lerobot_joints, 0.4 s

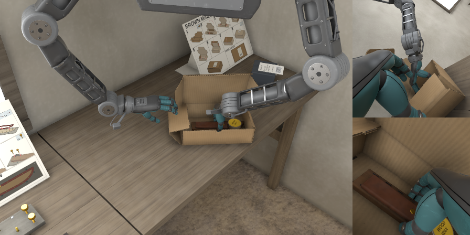R joints -29 26 -53 89 117 36 -92, 124 -94 18, 2 1 -100, 97 25 2, 47, tips 15 15 124, 21 77 125, 4 77 125, -13 77 122. L joints -36 43 -48 86 -12 46 -15, 28 104 114, 39 -57 -72, -3 78 -63, 73, tips 15 -3 125, 21 -91 125, 4 -91 125, -13 -91 121. Torso joints 651. Base. Camera -967 -103 966, 75 13 -65, 17 -98 1
{"right_j1.pos": -28.8, "right_j2.pos": 26.1, "right_j3.pos": -52.6, "right_j4.pos": 88.7, "right_j5.pos": 117.4, "right_j6.pos": 36.3, "right_j7.pos": -92.5, "right_grip.pos": 49, "right_thumb_x.pos": 15.4, "right_thumb_y.pos": 15.2, "right_thumb_z.pos": 124.2, "right_index_x.pos": 21.2, "right_index_y.pos": 77.3, "right_index_z.pos": 125.2, "right_middle_x.pos": 3.9, "right_middle_y.pos": 76.9, "right_middle_z.pos": 125.2, "right_ring_x.pos": -12.7, "right_ring_y.pos": 76.9, "right_ring_z.pos": 121.7, "left_j1.pos": -36.5, "left_j2.pos": 42.7, "left_j3.pos": -48.1, "left_j4.pos": 85.6, "left_j5.pos": -12.1, "left_j6.pos": 46.2, "left_j7.pos": -14.9, "left_grip.pos": 76, "left_thumb_x.pos": 14.7, "left_thumb_y.pos": -2.7, "left_thumb_z.pos": 124.6, "left_index_x.pos": 21.0, "left_index_y.pos": -90.8, "left_index_z.pos": 125.1, "left_middle_x.pos": 4.2, "left_middle_y.pos": -90.9, "left_middle_z.pos": 125.0, "left_ring_x.pos": -12.5, "left_ring_y.pos": -91.4, "left_ring_z.pos": 121.3, "t1.pos": 651.4, "forward.pos": 0.0, "left.pos": 0.0, "turn_left.pos": 0.0}

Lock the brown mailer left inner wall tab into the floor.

{"right_j1.pos": -27.8, "right_j2.pos": 29.7, "right_j3.pos": -54.0, "right_j4.pos": 90.0, "right_j5.pos": 118.0, "right_j6.pos": 32.6, "right_j7.pos": -95.0, "right_grip.pos": 33, "right_thumb_x.pos": 16.3, "right_thumb_y.pos": 35.8, "right_thumb_z.pos": 120.9, "right_index_x.pos": 21.1, "right_index_y.pos": 67.2, "right_index_z.pos": 124.0, "right_middle_x.pos": 4.1, "right_middle_y.pos": 70.1, "right_middle_z.pos": 123.6, "right_ring_x.pos": -12.6, "right_ring_y.pos": 75.6, "right_ring_z.pos": 121.2, "left_j1.pos": -36.5, "left_j2.pos": 42.7, "left_j3.pos": -48.1, "left_j4.pos": 85.6, "left_j5.pos": -12.1, "left_j6.pos": 46.2, "left_j7.pos": -14.9, "left_grip.pos": 77, "left_thumb_x.pos": 14.8, "left_thumb_y.pos": -2.4, "left_thumb_z.pos": 124.5, "left_index_x.pos": 21.0, "left_index_y.pos": -91.0, "left_index_z.pos": 125.1, "left_middle_x.pos": 4.2, "left_middle_y.pos": -91.1, "left_middle_z.pos": 125.0, "left_ring_x.pos": -12.5, "left_ring_y.pos": -91.6, "left_ring_z.pos": 121.3, "t1.pos": 651.4, "forward.pos": -0.1, "left.pos": 0.0, "turn_left.pos": 0.0}
